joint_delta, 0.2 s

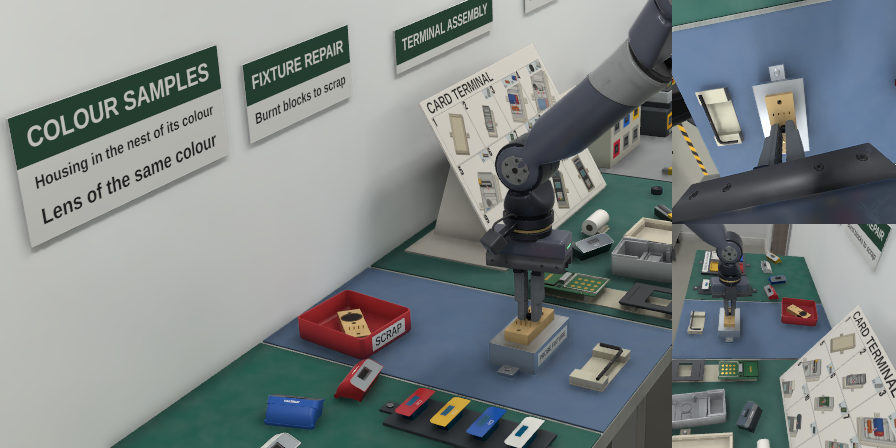R joints 11 38 95 0 47 -99, 474 -83 65, -1 0 -100, 100 -4 -1, 8. Torso joints 458. Base. Camera 107 1318 792, 40 -84 -37, -91 -40 -7

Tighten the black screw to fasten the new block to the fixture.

R499501500499499757492 B500500500
